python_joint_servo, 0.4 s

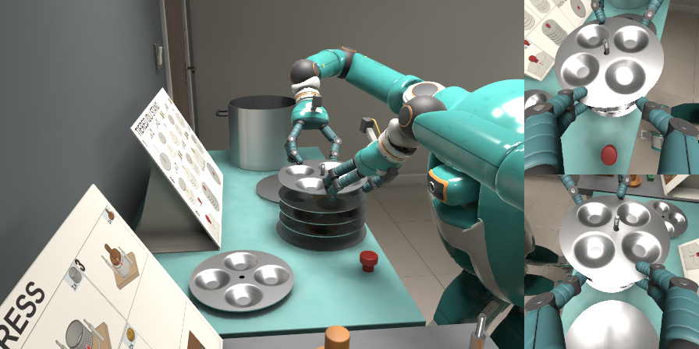R joints 94 101 -57 129 -50 54 -134, 400 -156 1013, 9 66 -75, 100 -3 9, 68, tips 0 -44 146, 12 41 147, -12 41 146. L joints 106 74 -59 137 -86 53 -80, 387 15 1011, 19 -65 -74, -98 -17 -11, 68, tips 0 43 146, 12 -42 146, -12 -42 147. Torso joints 402. Base. Camera 728 761 1356, -20 -91 -36, -98 22 -2
right.servo_j([1.645, 1.759, -0.988, 2.252, -0.866, 0.946, -2.344])
right.gripper.move(0.068)
right.move_thumb(0.000, -0.044, 0.146)
right.move_index(0.012, 0.041, 0.147)
right.move_middle(-0.012, 0.041, 0.146)
left.servo_j([1.848, 1.300, -1.033, 2.394, -1.508, 0.927, -1.397])
left.gripper.move(0.068)
left.move_thumb(0.000, 0.043, 0.146)
left.move_index(0.012, -0.042, 0.146)
left.move_middle(-0.012, -0.042, 0.147)
torso.move(0.402)
base.move(0.000, 0.000, 0.000)

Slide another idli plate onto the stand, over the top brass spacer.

right.servo_j([1.605, 1.772, -0.999, 2.259, -0.871, 0.918, -2.390])
right.gripper.move(0.069)
right.move_thumb(0.000, -0.043, 0.146)
right.move_index(0.012, 0.043, 0.147)
right.move_middle(-0.012, 0.043, 0.146)
left.servo_j([1.805, 1.313, -1.044, 2.413, -1.546, 0.902, -1.409])
left.gripper.move(0.069)
left.move_index(0.012, -0.042, 0.147)
left.move_middle(-0.012, -0.043, 0.146)
